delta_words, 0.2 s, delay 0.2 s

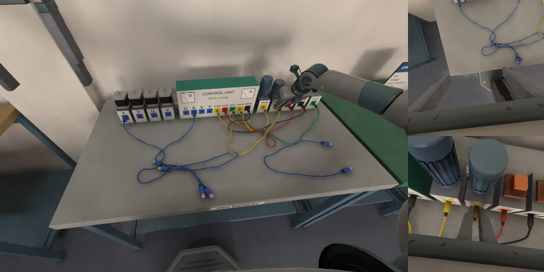R 383 538 670, -6 89 45, 99 0 14, 12. L -302 167 288, 0 100 0, 99 0 12, 128. Base. Camera 590, 0 76 66, 100 0 0

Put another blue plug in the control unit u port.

R up 5 near 3 tipaway 1 open 10 L near 1 B500500500
